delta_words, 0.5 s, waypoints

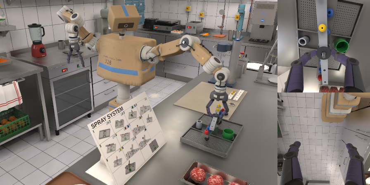R -429 485 1605, 0 100 0, 83 0 -56, 126, tips 0 -74 146, 0 74 147. L 432 642 1168, 0 100 0, 91 0 -41, 35, tips 0 26 146, 0 -26 146. Base. Camera 774, 0 40 92, 100 -1 0

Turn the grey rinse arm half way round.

R near 1 tipaway 0 L right 0 cw 60 close 15t500494498i500511497 B500500500
